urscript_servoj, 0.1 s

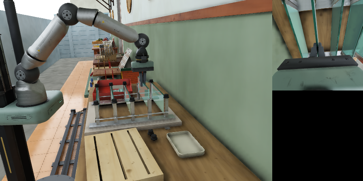R joints 6 39 11 80 -8 62 -93, 638 14 964, 0 -1 -100, -98 -17 0, 5. Torso joints 501. Base. Camera 623 -1026 1253, -2 95 -30, 100 1 -4
servoj([0.0968, 0.6734, 0.1897, 1.4029, -0.1405, 1.0801, -1.6269])
rq_move(244)
set_torso([0.501])
set_base([0.000, 0.000, 0.0000])

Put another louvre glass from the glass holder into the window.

servoj([0.0958, 0.7048, 0.1862, 1.4332, -0.1491, 1.0181, -1.6208])
rq_move(255)
set_base([0.000, 0.000, -0.0002])
